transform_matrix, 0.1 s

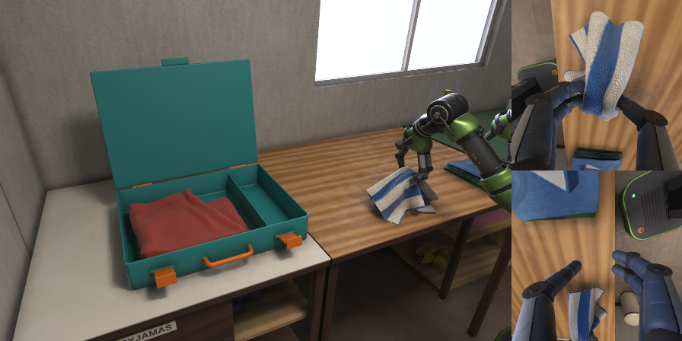R 428 -33 146, 8 -3 -100, -95 30 -9, 43, tips 0 -31 146, 12 30 147, -12 29 147. L 573 202 123, -1 0 -100, 95 -30 -1, 33, tips 0 25 145, 12 -24 146, -12 -25 147. Base. Camera 183 1156 620, 67 -58 -46, -65 -76 -1
right matrix: -0.300 -0.950 0.085 0.428 -0.954 0.299 -0.026 -0.033 0.000 -0.089 -0.996 0.146; gripper: 0.043; thumb: 0.000 -0.031 0.146; index: 0.012 0.030 0.147; middle: -0.012 0.029 0.147
left matrix: 0.302 0.953 -0.009 0.573 0.953 -0.302 0.004 0.202 0.001 -0.010 -1.000 0.123; gripper: 0.033; thumb: 0.000 0.025 0.145; index: 0.012 -0.024 0.146; middle: -0.012 -0.025 0.147
base: 0.000 0.000 0.000

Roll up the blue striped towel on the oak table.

left matrix: 0.302 0.953 -0.025 0.571 0.953 -0.302 0.006 0.202 -0.002 -0.025 -1.000 0.106; gripper: 0.032
